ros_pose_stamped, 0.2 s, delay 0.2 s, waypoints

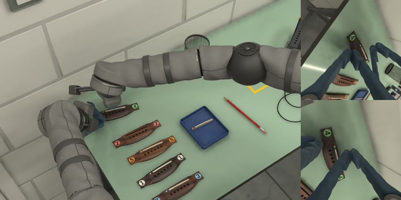R 753 -46 44, 37 -24 -89, 75 -49 45, 0. L 722 30 37, 15 -56 -82, 21 -79 58, 0. Camera 183 425 1007, 39 -46 -80, -78 -62 -2
right_pose: {position: {x: 0.7534, y: -0.0463, z: 0.0436}, orientation: {x: 0.856, y: 0.463, z: 0.109, w: 0.202}}
right_gripper: {position: 0.0000}
left_pose: {position: {x: 0.7216, y: 0.0296, z: 0.0366}, orientation: {x: 0.945, y: 0.123, z: 0.040, w: 0.300}}
left_gripper: {position: 0.0000}

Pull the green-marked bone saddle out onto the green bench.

right_pose: {position: {x: 0.7534, y: -0.0461, z: 0.0406}, orientation: {x: 0.856, y: 0.463, z: 0.109, w: 0.201}}
left_pose: {position: {x: 0.7215, y: 0.0292, z: 0.0367}, orientation: {x: 0.946, y: 0.122, z: 0.038, w: 0.299}}
left_gripper: {position: 0.0005}
